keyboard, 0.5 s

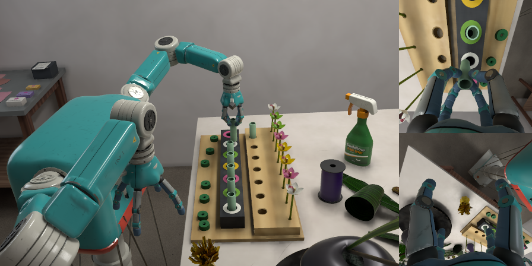R -151 559 715, 0 100 0, 20 0 98, 126, tips 0 -73 123, 72 0 123, 0 72 123, -72 0 123. L 71 715 1395, 0 100 0, -74 0 -67, 19, tips 0 16 122, 18 0 122, 0 -16 122, -15 0 123. Base. Camera 869, -4 47 88, 100 7 0

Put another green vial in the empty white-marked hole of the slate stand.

L> a12 f4 x15
